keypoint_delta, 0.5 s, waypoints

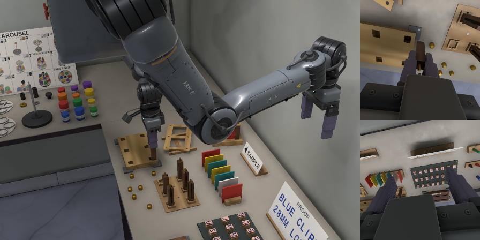R 352 667 1005, 0 100 0, 29 0 -96, 94. L -123 923 1292, 0 100 0, 29 0 -96, 17. Base. Camera 1035, -1 54 84, 100 3 0

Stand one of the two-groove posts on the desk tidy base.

R500500500 L489517532497501508502501492 B500500500
